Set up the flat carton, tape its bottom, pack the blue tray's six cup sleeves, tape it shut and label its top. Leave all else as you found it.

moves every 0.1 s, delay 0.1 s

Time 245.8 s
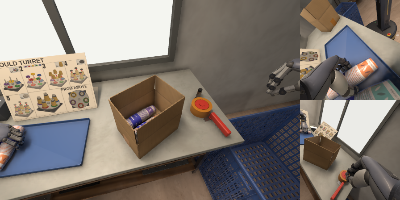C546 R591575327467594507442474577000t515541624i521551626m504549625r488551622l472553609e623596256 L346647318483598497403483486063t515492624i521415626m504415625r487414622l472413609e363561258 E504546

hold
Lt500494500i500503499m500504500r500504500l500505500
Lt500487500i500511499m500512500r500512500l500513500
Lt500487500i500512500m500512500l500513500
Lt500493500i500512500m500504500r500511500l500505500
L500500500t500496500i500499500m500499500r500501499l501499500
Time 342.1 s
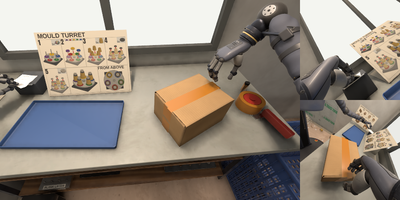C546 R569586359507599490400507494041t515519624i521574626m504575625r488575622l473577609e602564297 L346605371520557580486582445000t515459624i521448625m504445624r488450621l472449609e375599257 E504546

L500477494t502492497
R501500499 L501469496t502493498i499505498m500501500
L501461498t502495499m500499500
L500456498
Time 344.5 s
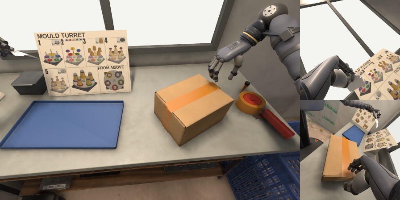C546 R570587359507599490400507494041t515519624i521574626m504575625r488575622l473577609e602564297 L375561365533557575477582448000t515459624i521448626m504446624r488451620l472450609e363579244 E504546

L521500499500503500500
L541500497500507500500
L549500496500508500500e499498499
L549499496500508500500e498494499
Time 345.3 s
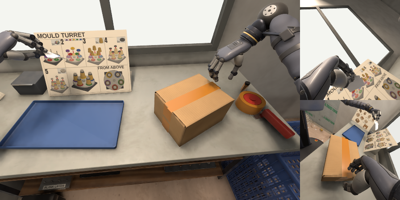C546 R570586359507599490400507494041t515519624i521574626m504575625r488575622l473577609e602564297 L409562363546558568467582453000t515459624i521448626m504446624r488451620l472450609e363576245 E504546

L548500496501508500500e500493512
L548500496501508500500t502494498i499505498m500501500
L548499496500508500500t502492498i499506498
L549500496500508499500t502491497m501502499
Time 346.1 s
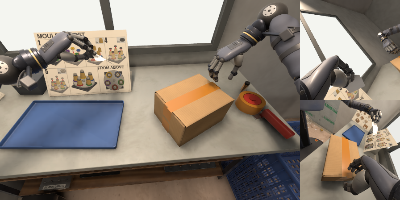C546 R570586359507599490400507494041t515519624i521574626m504575625r488575622l473577609e602564297 L452562359561558555457582462000t515459624i521448626m505447624r488451620l472450609e366574261 E504546

L549500497500508500500t502492497e513503530
L549500496500508500500t502493498r500499500e515500531
L548500496500508500500t502492498i499506498e517501531
L548500496500508500500t502493498e520502532
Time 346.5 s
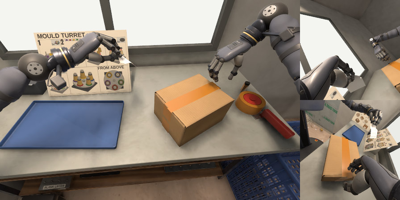C546 R570586359507599490400507494041t515519624i521574626m504575625r488575622l473577609e602564297 L474562357567558547452582468000t515459624i522449625m505447624r487450620l472450609e372576275 E504546

L548500496500508500500t502495498i499505498r500499501e523503532
L548500496500508500500e525504531
L548500496500507500500
L548500497500507500500
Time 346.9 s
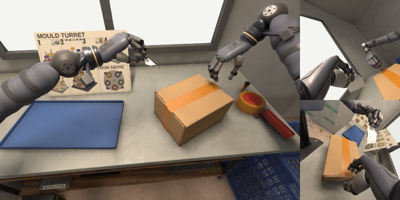C546 R570586359507599490400507494041t515519624i521574626m504575625r488575622l473577609e602564297 L496562355572558538448581474000t515459624i522449625m505447624r487449621l472450609e382577289 E504546

L548500497500508499500
L548500496501508499500
L548500496501508500500
L545500497500507500500
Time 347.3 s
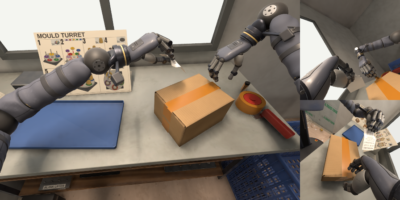C546 R570586359507599490400507494041t515519624i521574626m504575625r488575622l473577610e602564297 L517562353576558530446582481000t515459624i522449625m505447624r487449621l472450609e397580302 E504546

L536500497500505500500e529499516
L525500498500504500500e519498510
L512499499e511500505
Le503501501
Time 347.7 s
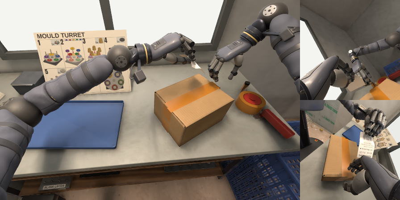C546 R570586359507599490400507494041t515519624i521574626m504575625r488575622l473577609e602564297 L532562352578558523444582485000t515459624i522449625m505447624r487449621l472450609e410580309 E504546

hold
hold
L500510500497499498500
L500520500493499496500
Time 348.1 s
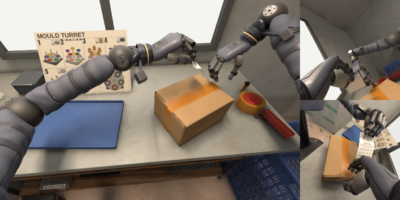C546 R570586359507599490400507494041t515519624i521574626m504575625r488575622l473577609e602564297 L532563352578557523445582484000t515459624i522449625m505447624r487449621l472450609e411580309 E504546

L499524500491498495500
L499523500492498495500
L498521498493498496500
L496519498495499497500
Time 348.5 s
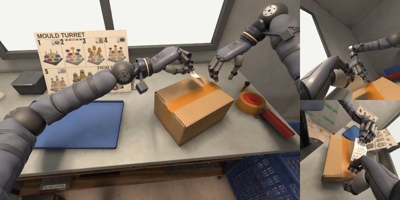C546 R570586359507599490400507494041t515519624i521574626m504575625r488575622l473577609e602564297 L532573351582555518451583473000t515459624i522449625m505447624r487449621l472450609e411587306 E504546

L494517497
R498500500 L492515496499500499500
R489501500 L492514495
R479502500 L493514495
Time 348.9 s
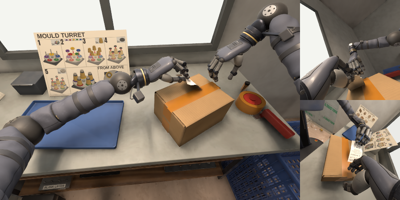C546 R570586359507599490400507494041t515519624i521574626m504575625r488575622l473577609e602564297 L529579350583553517453583469000t515459624i522449625m505447624r487449621l472450609e408593302 E504546

R474502500 L493514496
R474503501 L493515496
R475504501 L494515496
R477504500 L495515497
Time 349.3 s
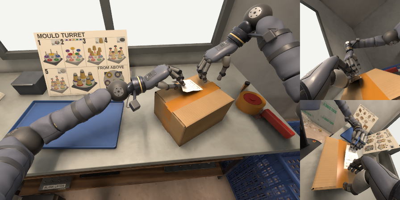C546 R559587359508599490400507494041t515519624i521574626m504575625r488575622l473577610e599566299 L526586348583553517453583469000t515459624i522449625m505447624r487449621l472450609e407599298 E504546

R484506500 L496514498
R492509500 L497513498
R496511499 L499507499
R498512499 L500502499
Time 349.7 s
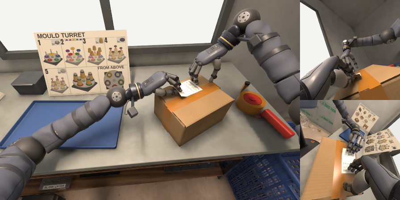C546 R552591359508599490400507494041t515519624i521574626m504575625r488575622l473577610e596568300 L524592347583553517453583469000t515460624i522449625m505447624r487448622l472450609e407606293 E504546

R499512499
R499511499 Lt502493498i499504499m499501500r501502499
R500508499 L500500500
Lt502492498
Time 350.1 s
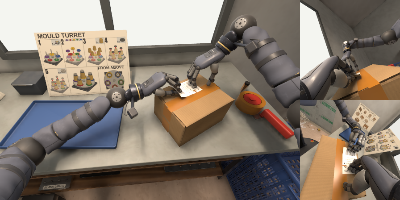C546 R551594359507599491400506494039t515519624i521573625m504572624r488574622l473577609e597571300 L525593347583553517453583470000t515460624i521449626m504447624r488448622l472450609e408606293 E504546

R502508500m500503502 Lt503491497i499505498r500502499
Rm500504502 Lt503490497i499506498
Ri500502500
Rm500505503
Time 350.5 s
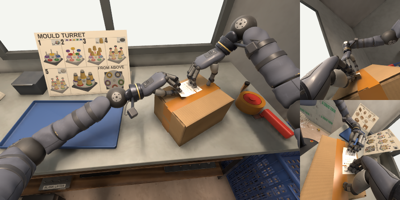C546 R551594359506599491400505494039t515519624i521573625m504572624r488574622l473577610e597571300 L524593347583553517453583470000t515460624i521449626m504447624r488448622l472450609e408606293 E504546

L501501502
Ri501503500m500506503 Lm501502499l500501500
hold
Rm501507503
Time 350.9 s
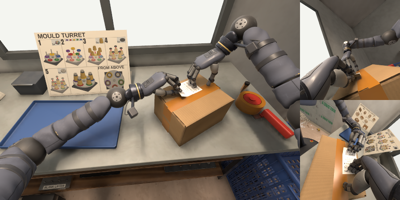C546 R551594359506599491400505494039t515519624i521574625m504572624r488574622l473577610e597571300 L525592347583553517453583470000t516459624i521449626m504447624r487448622l472450609e408607293 E504546

Ri500501501m501508504
L501501502
Rm500509504 Lt501495499i500503499r500501499
Lt499500500i500499500m499500500r500500501
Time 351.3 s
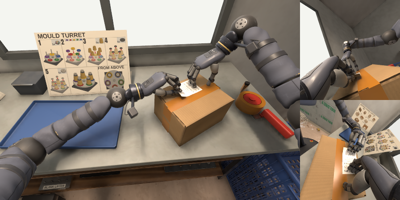C546 R551594360506599491400505495040t515519624i522575626m504572624r488574622l473577610e597571300 L525592347583553517453583470000t516460624i521449626m504447624r487448622l472451609e408607293 E504546

Ri499500500m500509504 Lt500502500i500498500m500498500r500498500l500498500
Rm500510504 Lt500503500i500497500m500497500r500497500l500497500
L500501501t500504500i500496500m501495500r500496500l499495500
Rm501511504 L500501501t500509500i500487501m500492501r500492500l500488500
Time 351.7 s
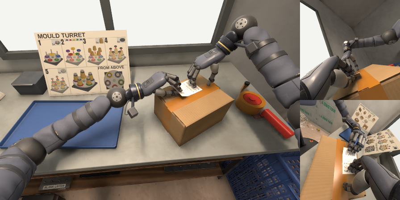C546 R551594359506599491400505495040t515519624i521575626m504572625r488574622l473577610e597571300 L525593347583553517453583469001t516462624i521446626m504445624r487445622l472449609e408607293 E504546

Lt499509500i500491500m500495501r500492500l500489500
Rm500512504 Lt499508500
Ri500499499m500512504 Lt499507500i500500499m500499500r500498500l500496500
Lt499507500
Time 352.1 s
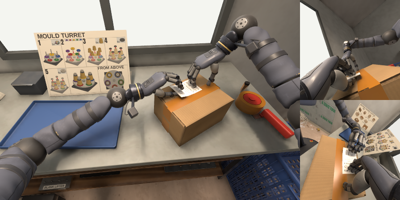C546 R551594359506599491400505495040t515519624i521575626m504573625r488574622l473577610e597571300 L525593347583553517453583469015t515468624i521437626m504439625r487437622l472437609e408607293 E504546

Rm500512504
Ll500499500
Lt499507501
Rm500513504 L498502500t499507502
L496502499
L492501496
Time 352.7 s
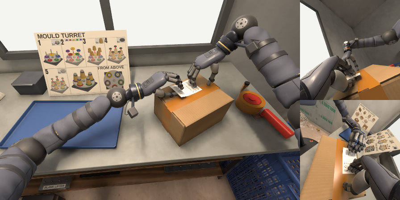C546 R551594359506599491400505495040t515519624i521574625m504573625r488574622l473577610e597571300 L524592347583553517454583470016t515469623i521438625m504438625r487437622l472435609e408607293 E504546

Rm500513504 L488501495
Ri500500501 L487501494t501507502
L486497493t501507502e482490496
Rm499506503 L484492492t501507501e478485497
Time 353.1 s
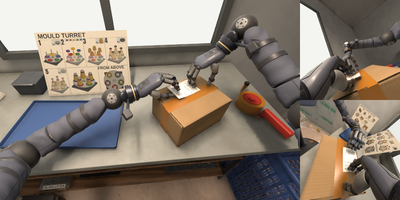C546 R551594359505599491400505494043t515519624i521574625m505579626r488574622l473577610e597571300 L520592345583553517454583469018t515471625i521438625m504438625r487437622l472435609e404607291 E504546

R501506501m499505503 L482486491e478484496
R501498500e500494501 L482479490t500496499e477480496
R495494497m498504502e501493501 L481476489t500493499e477478495
R485493491m499504501 L479475488e476479492
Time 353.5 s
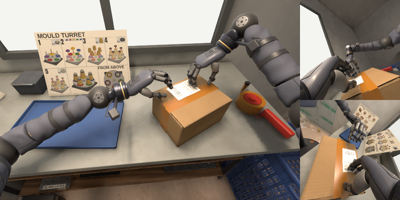C546 R551593359506599490400506494043t515519624i521574626m504580628r488574622l473577610e597570300 L513586340583553517453583469023t515475625i521438625m504438625r487437622l472435609e394599289 E504546

R481496488m500495498 L476475485e477481489
R483502489m501493497 L475475484e477483485
R489508493m501493497 L478478486e481486486
R496513497 L484484490e486491488
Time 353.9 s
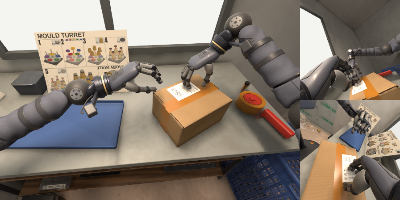C546 R543592354508599490400507494042t515519624i521574626m504577626r488574622l473577610e597571299 L502574333583553517453583469017t515469624i521438625m504438625r487437622l472435609e384590284 E504546

R500512500m500498499 L491491494e492495493
Le497499497
R502504500m500500501 L500500501
R501496500m500501502
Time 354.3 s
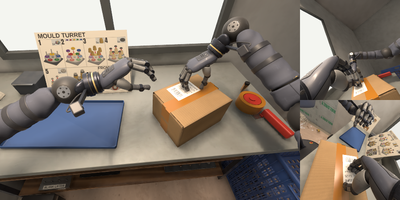C546 R543594354506599490400506494040t515519624i521574626m504574624r488574622l473577610e598573299 L498570331583553517453583469017t515469624i521438625m504438625r487437622l472435609e380587281 E504546

R494489496i501501500 L500501501
R483483490
R479490488
R482505489m500499499
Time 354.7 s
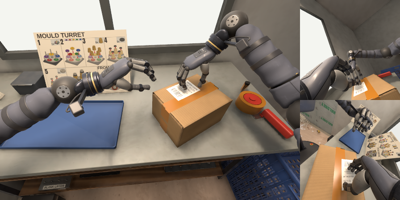C546 R538589351507599490400507494041t515519624i521575626m504575626r488574622l473577610e596571300 L498570331583553517453583469017t515469624i521438625m504438625r487437622l472435609e379587280 E504546

R489516493
R496518497
R499513500
R501508500i499500500
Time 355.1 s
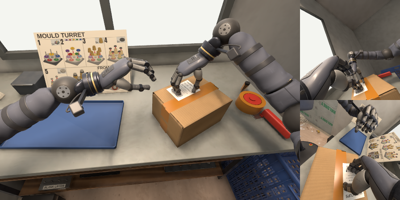C546 R533594348507599490400506494040t515519624i522574625m504572624r488574622l473577610e596574299 L498570331583553517453583469017t515469624i521438625m504438625r487437622l472435609e379587281 E504546

R502503500m500503502
R502494501r500501500
R502486501m500504502
R501480500m500501501
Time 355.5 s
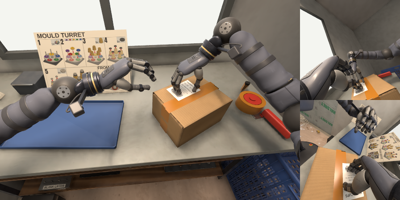C546 R534592348507599490400507494041t515519624i521574626m504575626r488575622l473577610e596574299 L498570331583553517453583469017t515469624i521438625m504438625r487437622l472435609e379587280 E504546

R501480500m500499500
R501484500
R500490500m500499499
R500496500
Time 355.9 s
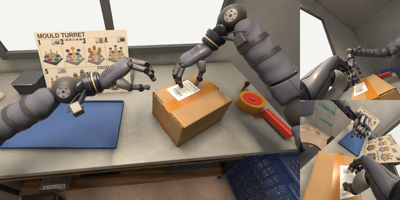C546 R534585349507599490400507494041t515519624i521574626m504574626r488575622l473577610e595570301 L498570331583553517453583469017t515469624i521438625m504438625r487437622l472435609e380587280 E504546

hold
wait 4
L500499499
hold
hold
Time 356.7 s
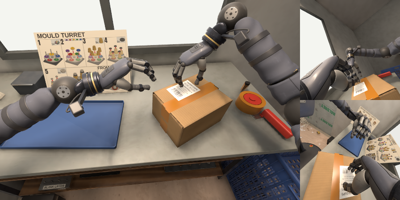C546 R534584349507599490400507494041t515519624i521574626m504574625r488575622l473577610e595569301 L498570331583553517453583469017t515469624i521438625m504438625r487437622l472435609e379587280 E504546

hold
R508501489506495502500t500492500i500508500m500509500r500508500l500509500 L490497500499500507500
R516501477512490505500t500483500i500517500m500517500r500515500l500515499 L479493500498501515500
R521501468515487507500t500478500i500523499m500523500r500516500l500520496e538514470 L473490499497502519500
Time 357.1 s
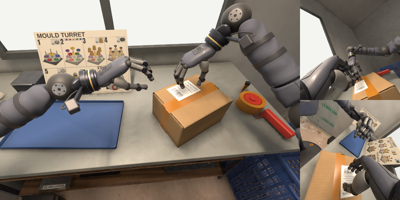C546 R537585345506600496401505489050t515515624i521579626m504579625r487580622l472583610e597570299 L495569331579559516447579468017t515469624i521438625m504438625r487437622l472435609e378584280 E504546

R523502465516485507500t500481500i500519500m500522500r500519500l500515494 L471489499497502520500
R524504466517485507500t500486499 L469489500497502521500
R524504466517485508500i500504500m500506500r500509500l500507497 L468490501496502522500
R524504466517484508500i500502499r500505500l499506497 L469490501496501521500
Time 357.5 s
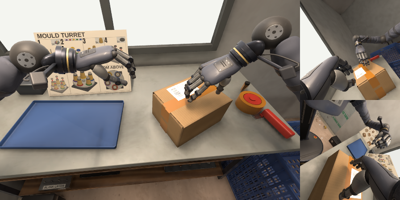C546 R546585332493597522405500469096t515491624i521602626m504604625r487601622l473598606e614577284 L480566331558581511425557467017t515469624i521438625m504438625r487437622l472435609e373571278 E504546

R524504466516484508500 L470490500497501521500
R523508468516485508500 L470490500497502522500
R520514473515486507500 L470491500496502522500
R513524484511489506500 L471492501496502521500
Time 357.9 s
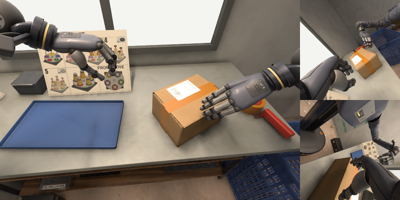C546 R555588318474587542415500447096t515490624i521604624m504604626r487605622l472603603e627580262 L466562331529596505410529467017t515469624i521438625m504438625r487437622l472435609e373563281 E504546

R506534493507492505500 L472493501497502520500
R502538499505494505500e504505478 L478495501498502516500
R501538500504495504500e502505484 L486496501498501511500
R501537500504495504500 L493498500499500506500
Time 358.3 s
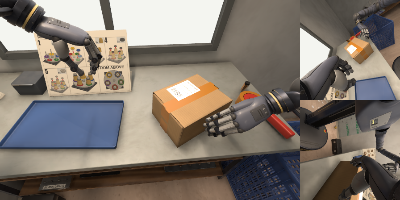C546 R558602315462579548422500438096t515490624i521604624m504604626r487605622l472603603e632582246 L454559331503600501405503468017t515469624i521438625m504438625r487437622l472435609e376556286 E504546

R500535501504495504500
R496525506503496503500
R493514512502498501500
R491506518501501500500
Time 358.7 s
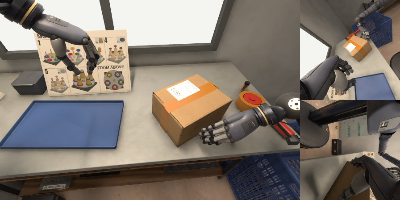C546 R556615317455574549426500433096t515490624i521604624m504604626r487605622l472603603e631587244 L453559331500600500405500468017t515469624i521438625m504438625r487437622l472435609e377555287 E504546

R490501523500504500500
R489499527500506500500
R489500530500508500500r500499500
R489500531500508500500
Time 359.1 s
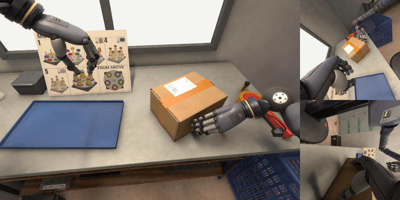C546 R552616328458574552422500438096t515490624i521604624m504604626r488606622l472603603e626593252 L453559331500600500405500468017t515469624i521438625m504438625r487437622l472435609e377555287 E504546

R489500531500508500500
R490499531500508500500
R490499530500508500500r499498500
R489500530501508500500
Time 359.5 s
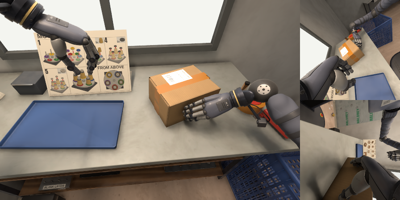C546 R548616342465575556415500447096t515489624i521604624m504604626r488606622l472603603e619597262 L453559331500600500405500468017t515469624i521438625m504438625r487437622l472435609e377555287 E504546

R489500531501508500500
R490499530500508500500e487499520
R491500528500507500500r499499500
R493500525500505500500
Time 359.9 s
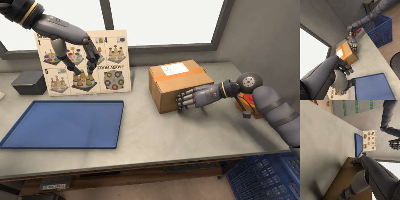C546 R543616355472575560409500458096t515490624i521604624m504604626r488605621l472603603e613598271 L453559331500600500405500468017t515469624i521438625m504438625r487437622l472435609e377555287 E504546

R495500520500503500500
R496499515501502500500
R497498508501502500500
R499496497
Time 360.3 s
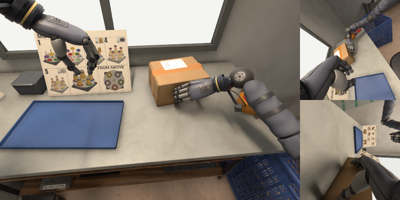C546 R541616364474574562408500462096t515490624i521604624m504604626r487604621l472603603e608598278 L453559331500600500405500468017t515469624i521438625m504438625r487437622l472435609e377555287 E504546

R501496487r500499501
R501497489r500500501
R501499496
Rr501501500
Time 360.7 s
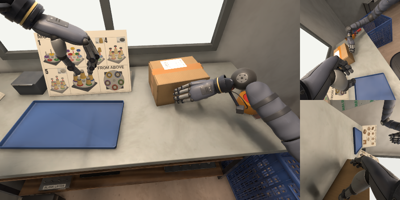C546 R541614361475574562407500463096t515490624i521604624m504604626r487604622l472603603e610598276 L453559331500600500405500468017t515469624i521438625m504438625r487437622l472435609e377555287 E504546

hold
R500498498t500506501i500494501m500497500r500497499l500497502
R502489487t500511501i500485501m500489500r500489500l500491504
R506479476499502500500t500513501i500486501m500489500r500489500l501491504
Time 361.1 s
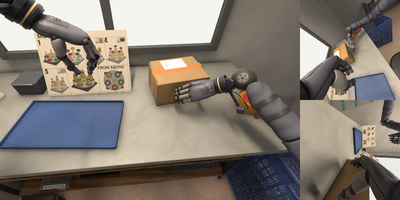C546 R541614359475574562407500462093t515493624i521600625m504602626r488602622l472601604e610598275 L453559331500600500405500468017t515469624i521438625m504438625r487437622l472435609e377555287 E504546

R519474473496511500500t500511500i500489500m500489500r500488500l501493503
R531472476493519500500t500510500i500489500m500488500r500489500l500491503
R538472479492524500500t500509500i500489500m500488500r500489500l500484502
R541473480491526501500t500510500i500489500m500488500r500488500l500485501
